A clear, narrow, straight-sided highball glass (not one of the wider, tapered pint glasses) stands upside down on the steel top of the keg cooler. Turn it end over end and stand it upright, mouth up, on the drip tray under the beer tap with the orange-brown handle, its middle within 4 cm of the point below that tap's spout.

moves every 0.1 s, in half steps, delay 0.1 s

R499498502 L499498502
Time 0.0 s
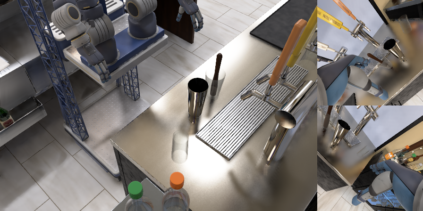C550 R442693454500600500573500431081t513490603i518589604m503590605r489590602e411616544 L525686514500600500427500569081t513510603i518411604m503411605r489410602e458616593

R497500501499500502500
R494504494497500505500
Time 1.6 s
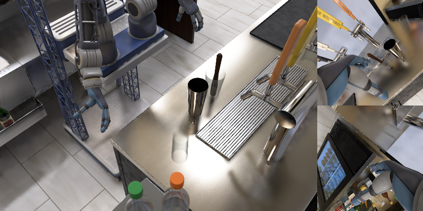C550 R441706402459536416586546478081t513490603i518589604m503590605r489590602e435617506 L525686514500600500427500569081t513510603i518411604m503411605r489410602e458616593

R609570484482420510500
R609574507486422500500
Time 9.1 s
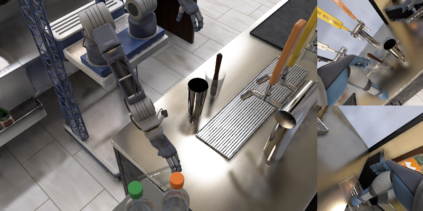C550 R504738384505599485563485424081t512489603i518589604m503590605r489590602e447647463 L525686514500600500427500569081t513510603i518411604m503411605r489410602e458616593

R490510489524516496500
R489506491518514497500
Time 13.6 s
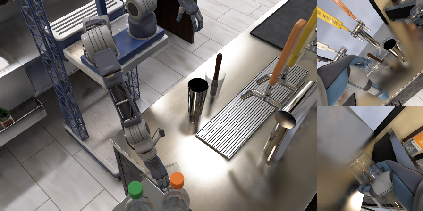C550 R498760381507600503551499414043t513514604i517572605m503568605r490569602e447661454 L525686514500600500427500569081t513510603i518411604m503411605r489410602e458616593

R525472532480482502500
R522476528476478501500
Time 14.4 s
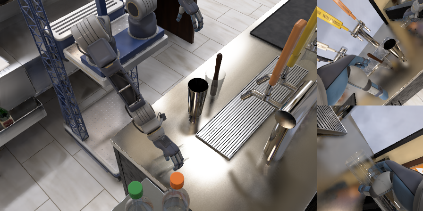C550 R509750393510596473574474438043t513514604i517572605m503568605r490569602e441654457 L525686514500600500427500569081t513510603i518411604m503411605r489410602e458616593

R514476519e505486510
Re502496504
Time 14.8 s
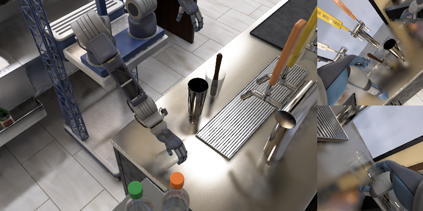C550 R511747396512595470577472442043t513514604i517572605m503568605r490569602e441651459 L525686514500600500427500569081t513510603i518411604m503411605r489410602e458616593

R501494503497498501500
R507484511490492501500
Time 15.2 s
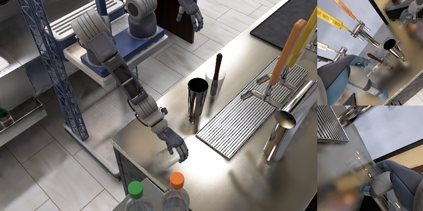C550 R513745397513593465579470447043t513514604i517572605m503568605r490569602e441650460 L525686514500600500427500569081t513510603i518411604m503411605r489410602e458616593

R527470524473476502500e488498500
R530472524471474501500e489502495
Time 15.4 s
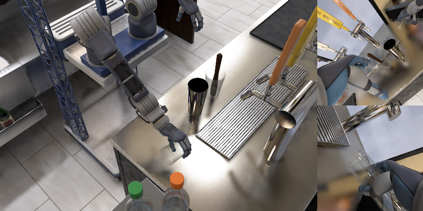C550 R516742399515590458584466457043t513514604i517572605m503568605r490569602e440649461 L525686514500600500427500569081t513510603i518411604m503411605r489410602e458616593

R531476522471474501500
R537480524473472502500t503542483i500477498m501484495r500492499
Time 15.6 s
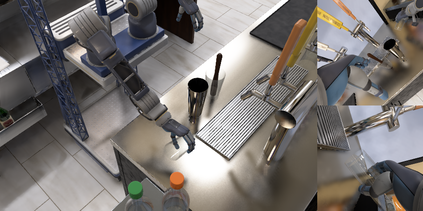C550 R519739401519585450587462469043t513514604i517572605m503568605r490569602e439649460 L525686514500600500427500569081t513510603i518411604m503411605r489410602e458616593

R539482525473474502500
R540484523471474501500
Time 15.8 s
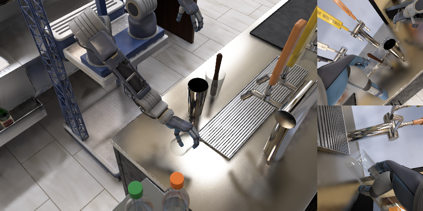C550 R523737403524580444590460482043t513514604i517572605m503568605r489569602e439649460 L525686514500600500427500569081t513510603i518411604m503411605r489410602e458616593

R542486524471474501500
R543488522473474502500
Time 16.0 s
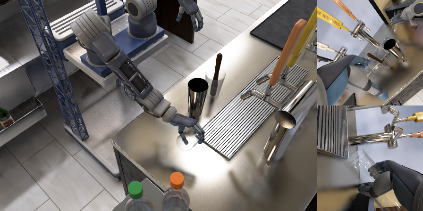C550 R528735405529573438591459495043t513514604i518572605m503568605r489569602e441650460 L525686514500600500427500569081t513510603i518411604m503411605r489410602e458616593

R544490523473472502500
R545492522471472501500
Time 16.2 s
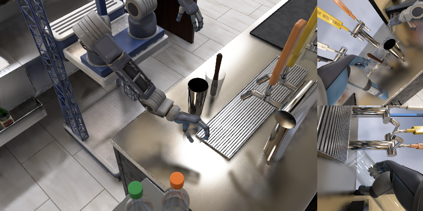C550 R534734408537565434591460512043t513514604i518572605m504568605r489569602e443652458 L525686514500600500427500569081t513510603i518411604m503411605r489410602e458616593

R545492522471474501500
R545494522471474501500
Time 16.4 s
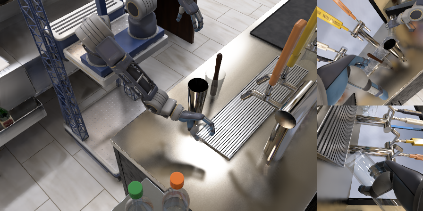C550 R538734410542560431590462522043t513514604i518572605m504568605r489569602e444653458 L525686514500600500427500569081t513510603i518411604m503411605r489410602e458616593

R544496523473474502500
R544498523473474502500
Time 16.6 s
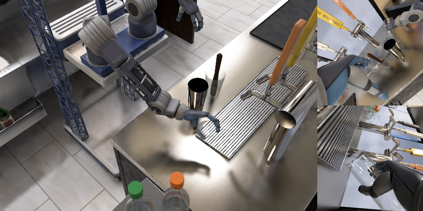C550 R543733412548552430587465534043t513514604i518572605m504568605r489569602e446656457 L525686514500600500427500569081t513510603i518411604m503411605r489410602e458616593

R545500522471474501500e517530487
R544502521471474501500
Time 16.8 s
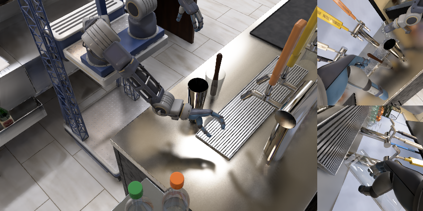C550 R550733414557543430582471549043t513514604i518572605m504568605r489569602e450660455 L525686514500600500427500569081t513510603i518411604m503411605r489410602e458616593

R543502522472472503500
R541502521472472503500
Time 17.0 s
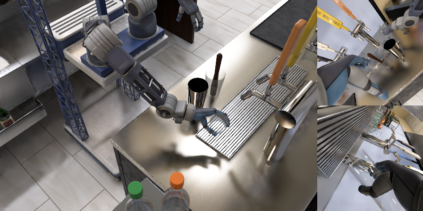C550 R554733416562538431579476557043t513514604i518572605m504568605r489569602e451661455 L525686514500600500427500569081t513510603i518411604m503411605r489410602e458616593

R538504519471474501500
R535506520471474501500
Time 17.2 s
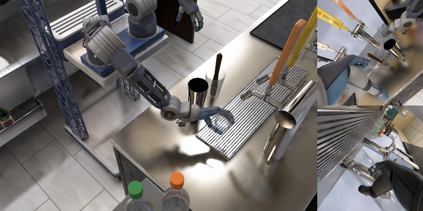C550 R558734418568532434572483567043t513514604i518572605m504568605r489569602e453664454 L525686514500600500427500569081t513510603i518411604m503411605r489410602e458616593

R533506519473474502500
R531508518473474502500
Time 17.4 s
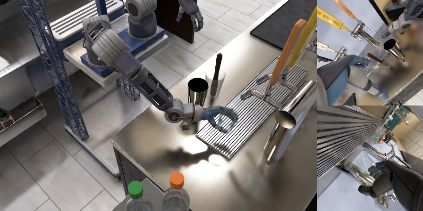C550 R563735421576523439564493577043t513514604i518572605m504568605r489569602e457667454 L525686514500600500427500569081t513510603i518411604m503411605r489410602e458616593

R528510515473474502500
R525512513473474502500
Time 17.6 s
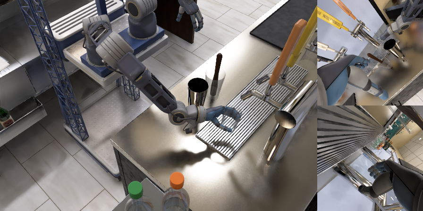C550 R566735422580519443558500582043t513514604i518572605m504568605r489569602e459669454 L525686514500600500427500569081t513510603i518411604m503411605r489410602e458616593

R522512514476478501500
R519514512485486502500
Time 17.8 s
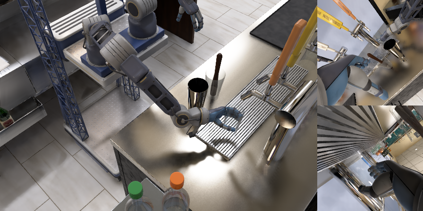C550 R569737424585514449550508586043t513514604i518572605m504568605r489569602e462671454 L525686514500600500427500569081t513510603i518411604m503411605r489410602e458616593

R512514510
R506508506
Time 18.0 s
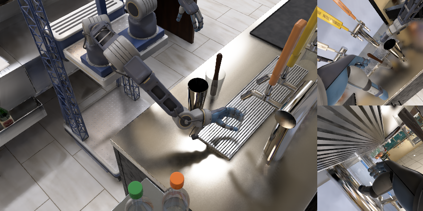C550 R571739425587512452546513588043t513514604i518572605m504568605r489569602e464673454 L525686514500600500427500569081t513510603i518411604m503411605r489410602e458616593

R502502504500500500500
hold
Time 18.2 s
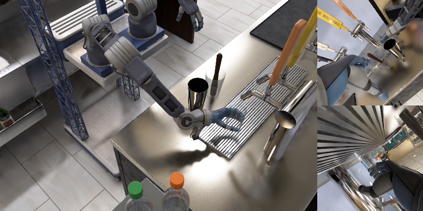C550 R571740425587512452546513588043t513514604i518572605m504568605r489569602e465674454 L525686514500600500427500569081t513510603i518411604m503411605r489410602e458616593

hold
R497504501
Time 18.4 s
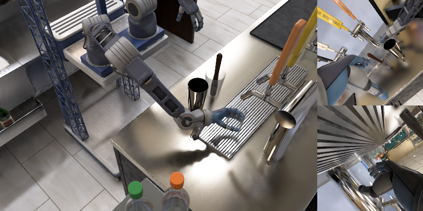C550 R572740425587512452546513588043t513514604i518572605m504568605r489569602e466675454 L525686514500600500427500569081t513510603i518411604m503411605r489410602e458616593

R497510501
R499512502
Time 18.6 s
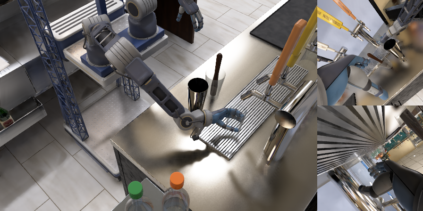C550 R571741425587512452546513588043t513514604i518572605m504568605r489569602e466675454 L525686514500600500427500569081t513510603i518411604m503411605r489410602e458616593

R499510502
R498508503
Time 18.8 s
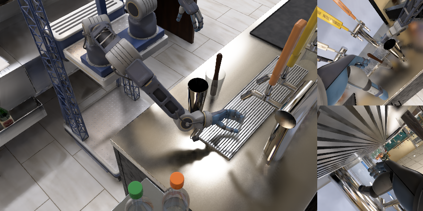C550 R572742425587512452546513588043t513514604i518572605m504568605r489569602e466676454 L525686514500600500427500569081t513510603i518411604m503411605r489410602e458616593

R498504503
R499500502
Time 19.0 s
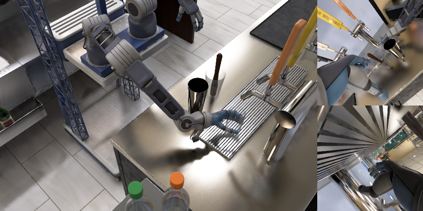C550 R572743425587512452546513588043t513514604i518572605m504568605r489569602e466677454 L525686514500600500427500569081t513510603i518411604m503411605r489410602e458616593

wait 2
R499500502t501533490i500482499m500487496r501493499
Rt500512498i500494500m500496499r500498500
Rt500499500i500501500m500501500r500501500
Rt500497500i500503500m501503500r500503500
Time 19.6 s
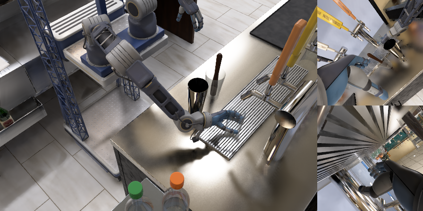C550 R572743425587512452546512588045t513513604i518573605m503568605r489569602e466677454 L525686514500600500427500569081t513510603i518411604m503411605r489410602e458616593

Rt500496500i500504500m501505500r500505500
R497498501498500499500t501482500i500515499m500516499r500514500
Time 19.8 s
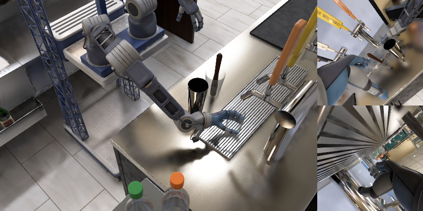C550 R572744425587512452546512588049t512511604i517575605m503570606r489570602e466677454 L525686514500600500427500569081t513510603i518411604m503411605r489410602e458616593

Rt501476498i500516498m500519499r500519500
Rt500483499i500509499m500514500r500514500
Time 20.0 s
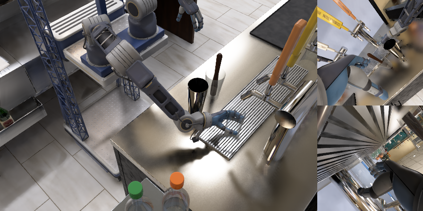C550 R572744425587512452546513588061t513505604i518581605m504576606r489576602e466678454 L526686514500600500427500569081t513510603i518411604m503411605r489410602e458616593

Rt500493499i500501500
Rm500501500
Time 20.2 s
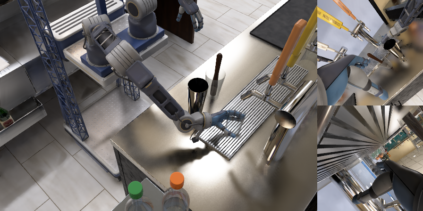C550 R571744425587512452546513588081t513489603i518591603m504589605r489589602e466678454 L525686514500600500427500569081t513510603i518411604m503411605r489410602e458616593

hold
Rt500501500
R497498505
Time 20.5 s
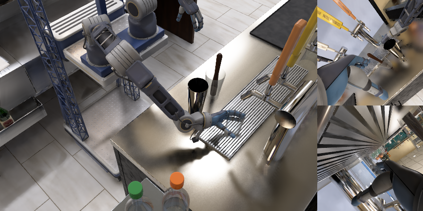C550 R571744425587512452546513588081t513489603i518589604m504590605r489590602e466678454 L525686514500600500427500569081t513510603i518411604m503411605r489410602e458616593

R485496509
R470494517500498500500
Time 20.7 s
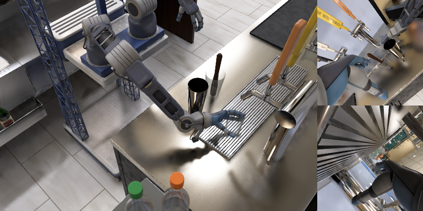C550 R571744426587512452546513588081t513490603i518589604m504590605r489590602e466677454 L525686514500600500427500569081t513510603i518411604m503411605r489410602e458616593

R456492522500494500500
R444488521500490500500
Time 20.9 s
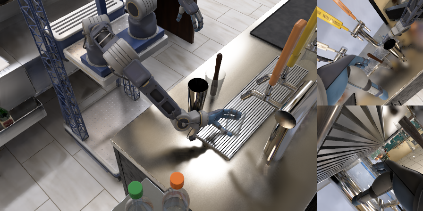C550 R567743428588512453545513588081t513489603i518589604m504590605r489590602e464675453 L525686514500600500427500569081t513510603i518411604m503411605r489410602e458616593

R433478509500484500500
R426470493500478500500
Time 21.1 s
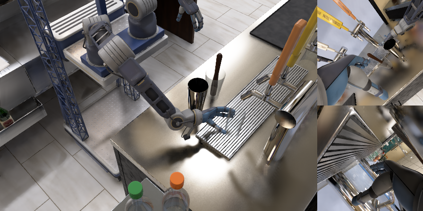C550 R561742430590512457542513590081t513489603i518589604m504590605r489590602e460672453 L525686514500600500427500569081t513510603i518411604m503411605r489410602e458616593

R428466468500480500500
R437464446500486500500
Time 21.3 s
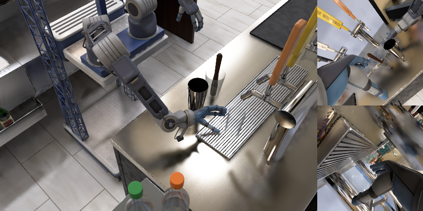C550 R551738427593512466533513594081t513489603i518589604m504590605r489590602e454668453 L525686514500600500427500569081t513510603i518411604m503411605r489410602e458616593

R448468436
R459472441
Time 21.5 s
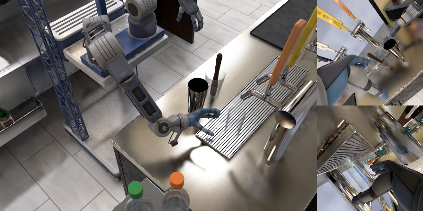C550 R547735421594512468530513594081t513489603i518589604m504590605r489590602e453668452 L525686514500600500427500569081t513510603i518411604m503411605r489410602e458616593

R468478449e482510491
R475484461
